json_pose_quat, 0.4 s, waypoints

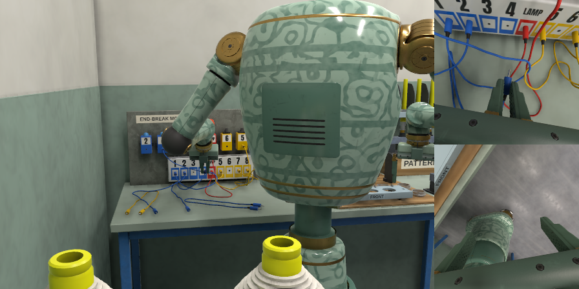R 362 -242 133, 0 0 -100, 0 -100 0, 110. L 347 521 100, 45 21 -87, 42 -91 0, 11. Base. Camera -1039 -239 470, 88 45 -17, 45 -89 -1
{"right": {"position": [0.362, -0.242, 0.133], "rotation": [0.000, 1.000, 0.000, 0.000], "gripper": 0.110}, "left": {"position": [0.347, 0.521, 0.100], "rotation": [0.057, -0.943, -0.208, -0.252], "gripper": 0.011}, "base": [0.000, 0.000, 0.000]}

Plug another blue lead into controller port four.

{"right": {"position": [0.363, -0.242, 0.133]}, "left": {"position": [0.412, 0.561, 0.073], "rotation": [0.079, -0.923, -0.287, -0.244], "gripper": 0.000}}
